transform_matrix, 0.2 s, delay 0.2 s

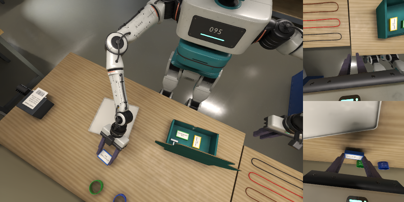R 741 -278 35, 68 -18 -71, 26 97 0, 70. L 380 379 140, 0 0 -100, 0 -100 0, 20. Base. Camera 708 -65 809, -40 -13 -91, -37 93 3
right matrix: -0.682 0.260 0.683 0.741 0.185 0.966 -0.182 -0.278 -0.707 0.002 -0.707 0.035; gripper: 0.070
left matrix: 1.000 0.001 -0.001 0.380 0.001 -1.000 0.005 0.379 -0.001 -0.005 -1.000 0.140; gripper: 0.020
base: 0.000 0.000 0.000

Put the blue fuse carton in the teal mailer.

right matrix: -0.684 0.261 0.682 0.740 0.186 0.965 -0.182 -0.278 -0.705 0.002 -0.709 0.074; gripper: 0.065
left matrix: 1.000 0.001 0.000 0.380 0.001 -1.000 0.005 0.379 0.000 -0.005 -1.000 0.140
